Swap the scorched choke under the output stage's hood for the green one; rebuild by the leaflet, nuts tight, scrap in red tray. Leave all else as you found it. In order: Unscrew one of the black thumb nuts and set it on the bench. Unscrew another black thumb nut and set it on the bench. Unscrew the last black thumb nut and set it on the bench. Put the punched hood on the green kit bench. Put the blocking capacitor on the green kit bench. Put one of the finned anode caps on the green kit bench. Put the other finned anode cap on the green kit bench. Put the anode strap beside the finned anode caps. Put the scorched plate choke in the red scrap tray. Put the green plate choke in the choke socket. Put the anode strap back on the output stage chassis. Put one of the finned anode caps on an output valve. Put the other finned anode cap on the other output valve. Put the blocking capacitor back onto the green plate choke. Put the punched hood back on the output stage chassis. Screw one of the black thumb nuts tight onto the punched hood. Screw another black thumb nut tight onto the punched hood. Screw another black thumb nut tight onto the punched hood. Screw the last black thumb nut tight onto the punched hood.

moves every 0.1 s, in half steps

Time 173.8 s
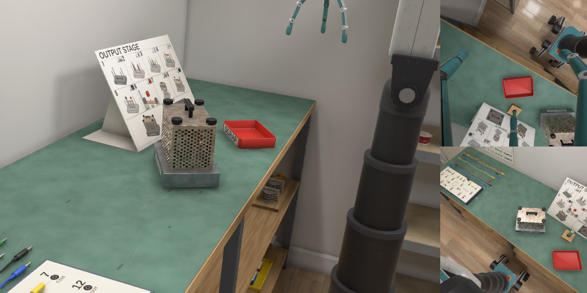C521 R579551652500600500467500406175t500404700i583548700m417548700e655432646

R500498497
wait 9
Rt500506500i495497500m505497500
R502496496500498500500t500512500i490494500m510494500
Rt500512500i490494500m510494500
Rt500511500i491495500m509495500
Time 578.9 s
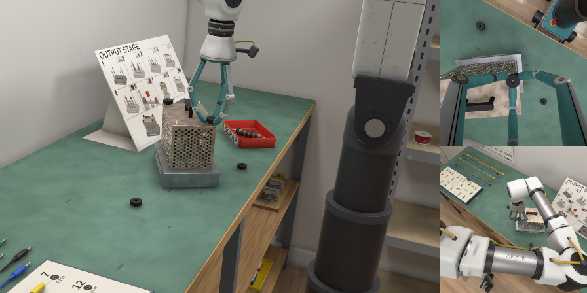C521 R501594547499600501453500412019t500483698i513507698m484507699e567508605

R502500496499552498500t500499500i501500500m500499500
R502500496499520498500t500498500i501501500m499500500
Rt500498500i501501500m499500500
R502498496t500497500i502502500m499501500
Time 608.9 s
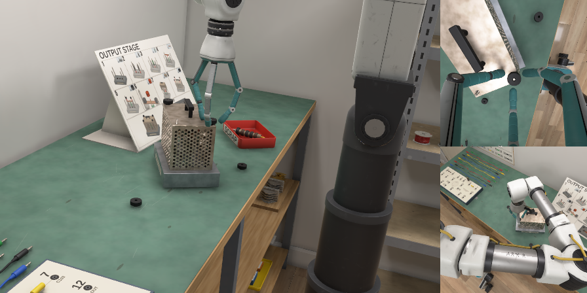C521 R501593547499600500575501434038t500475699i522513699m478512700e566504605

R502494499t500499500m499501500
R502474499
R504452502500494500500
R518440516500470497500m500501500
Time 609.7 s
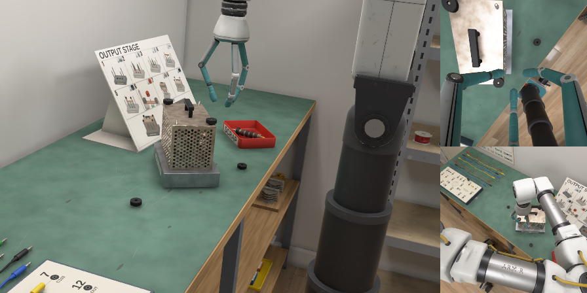C521 R510583557499600500598500482039t500474699i523513699m478513700e578497608

R574500582500374500500
R571512579502372499500
R566528575502374499500
R555558561502386499500
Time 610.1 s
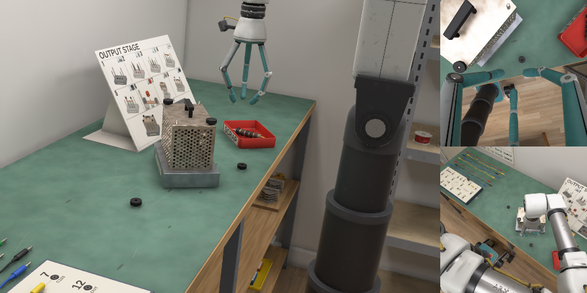C521 R521586571500600500585500552039t500474699i523513699m478513700e597491608

R541590544500402500500
R524614524500426500500
R510626510500446500500
R503628500501460502500
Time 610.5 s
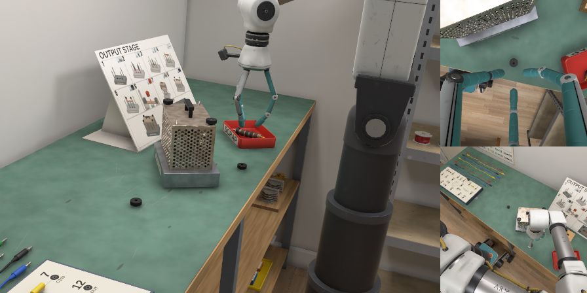C521 R525605576501600500556500583039t500474699i523513699m478513700e600493607

R502624496501466502500e457540501
R502602496501472502500e462532500
R502576496501478502500
R502544499
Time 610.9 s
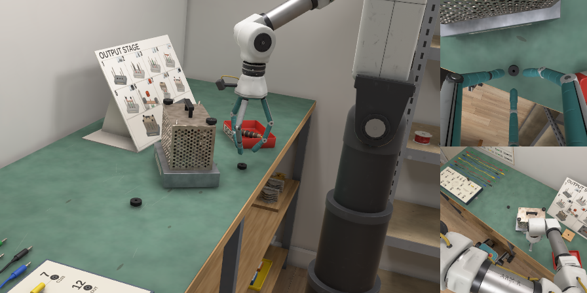C521 R525622576500600500542500591039t500474699i523513699m478513700e592499607

R502520496500494500500
hold
hold
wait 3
R499510496500496500500
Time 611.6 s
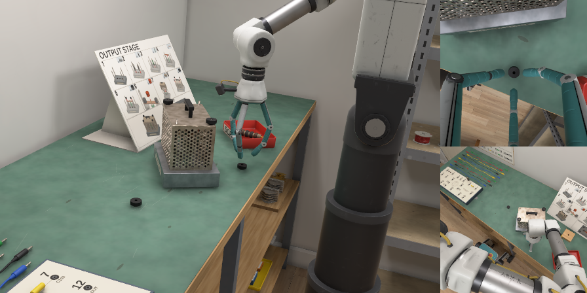C521 R525624576500600500541500591039t500474699i523513699m478513700e591500607

R498524494500494500500
R498536494500494500500
R499540496
R500538497501498502500
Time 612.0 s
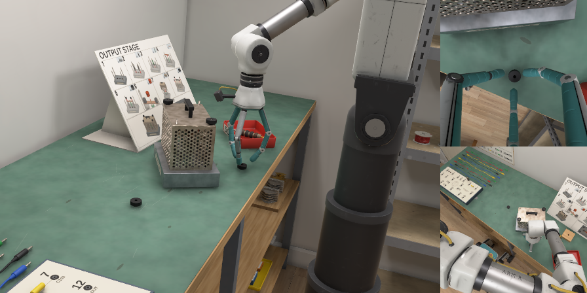C521 R525629575500600500538500593039t500474699i523513699m478513700e589503607

R500534497t500502500i498499500m502498500
R500520497t500507500i493496500m507496500
R500510497500502500500t500511500i490494500m510494500
R500500497500504500500t500501500i499499500m502499500
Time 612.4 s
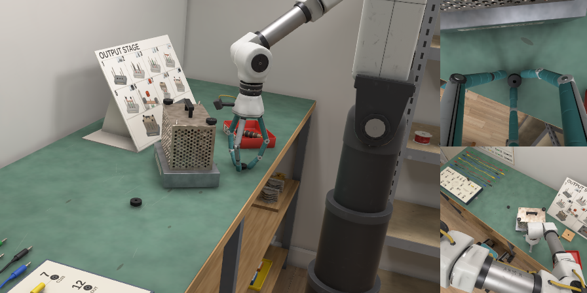C521 R525634575500600500538500593025t500481699i517510699m483510700e587505606

R502498496500504500500t500505499i493496498m508496498
R502498496500504500500t500509497i487493495m514492495
R502498496500504500500t500517495i478488492m521488492
Rm520489492
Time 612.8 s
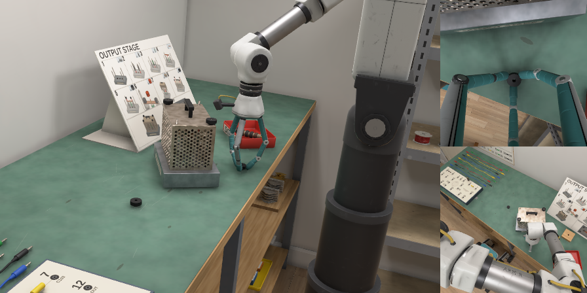C521 R525634575500600500540500592020t500484698i515508699m486507699e587505606

hold
Ri480488492
Rm520491492
hold
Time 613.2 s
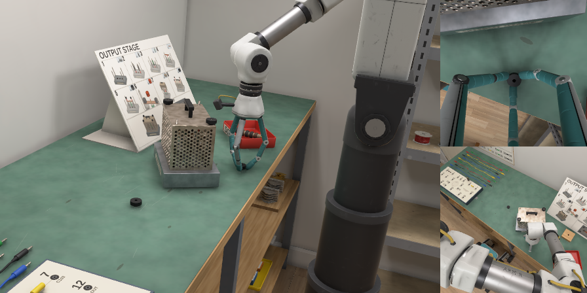C521 R525634575500600500541500591019t500484698i515508699m486507699e587506606

hold
R502474499500494500500
R502448499500486500500
R502412499501476502500
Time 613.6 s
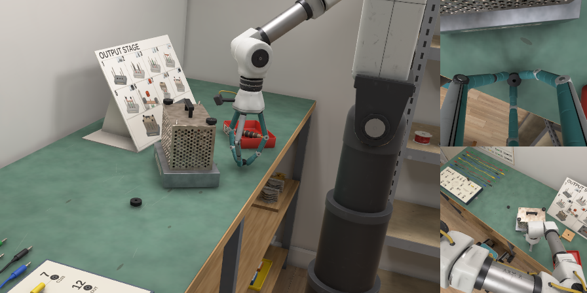C521 R525629575500600500536500593019t500484698i515508699m487507699e588504607

R502390496500468500500
R500374497500464500500
R500370497500460500500
R502370496500460500500m521492492
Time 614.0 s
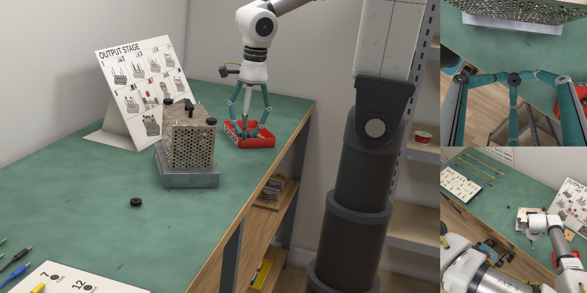C521 R525609575499600500516500599019t500484698i515508699m487507699e596496607

R500368497499458498500
R492370499500452497500
R480376504500438497500
R455398511502416499500
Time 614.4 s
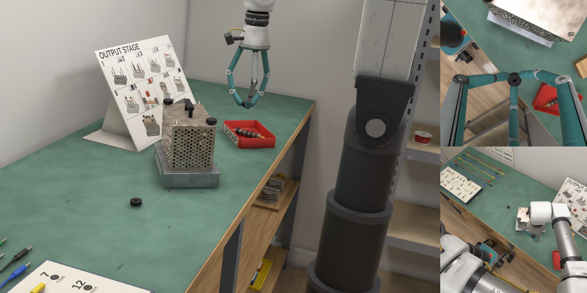C521 R523588576500600500485500599019t500485698i515508699m487508699e602490607

R431422517500394500500
R411454523500380500500
R399476528500374500500e421516507
R397490529502376499500e414516505
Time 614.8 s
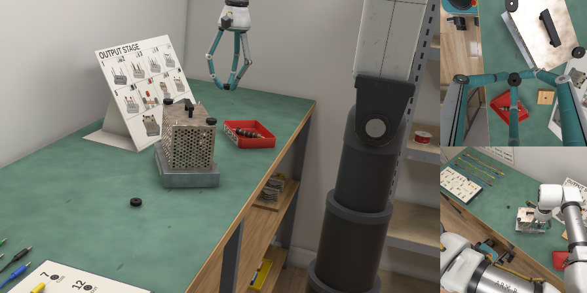C521 R508580580500600500426500567019t500485698i515508699m487508699e593491608

R402496528502380499500e414510502
R419498521500400500500
R440498515501422502500
R465496508501454502500t500512496i479490492m520491492
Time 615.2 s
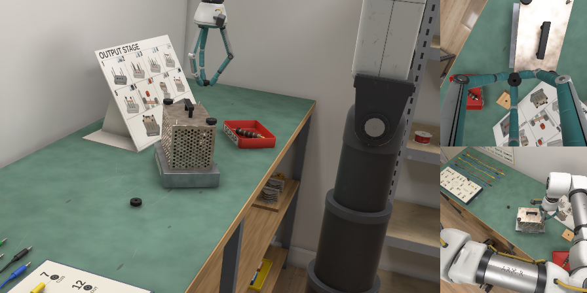C521 R495580585500600499402500517019t500485698i515508699m487508699e580493608

hold
hold
R500498497501498502500
hold
